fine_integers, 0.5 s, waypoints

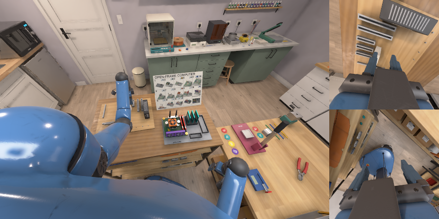R 300 -240 896, 0 0 -100, -26 -97 0, 94. L 568 486 990, 2 0 -100, -79 -61 -2, 38. Base. Head 20 52. Camera 101 26 1644, 58 21 -79, 34 -94 0
29994,-23973,89554,31116,-4145,2,9400,56757,48607,99034,-28056,13872,-240,3802,0,0,0,3488,9088

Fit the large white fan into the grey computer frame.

30000,-23951,89580,31110,-4145,-1,9400,55718,54946,97481,-26847,16252,30,3802,3,-40,-6,3466,9089
